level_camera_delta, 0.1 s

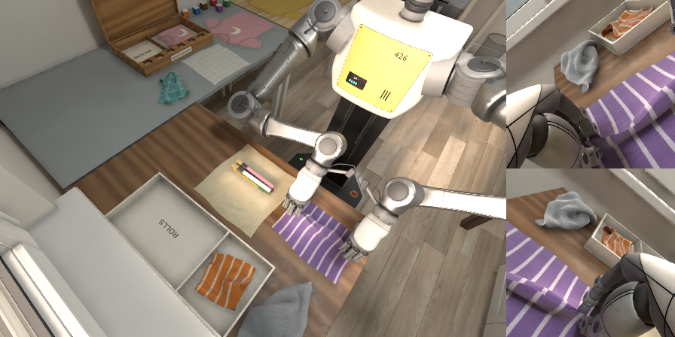R 186 726 341, -2 100 -1, -64 -2 -77, 0, tips 18 46 132, 25 62 135, 6 63 135, -11 57 131. L 330 742 227, -3 100 -3, 64 4 77, 0, tips 18 -47 132, 25 -62 135, 6 -62 135, -11 -57 131. Base. Camera 774, 5 83 56, 100 -6 0

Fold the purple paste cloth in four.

R501493502500500499499t501515494i498488495m500493497r500500500 L501489501500500499500t501487495i498511496m500507497r500500500 B500500500
